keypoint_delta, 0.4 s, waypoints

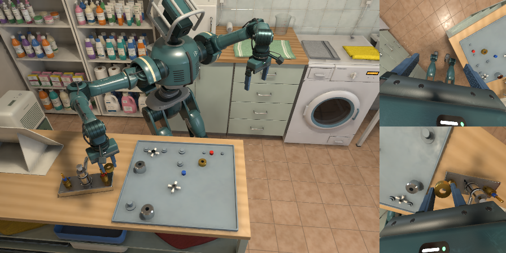R -350 833 675, 0 100 0, -84 0 -54, 38. L 282 645 991, 0 100 0, -75 0 -66, 110. Base. Camera 1837, -1 68 74, 100 2 0

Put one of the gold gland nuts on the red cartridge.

R454502516487501493513501508 B500500500
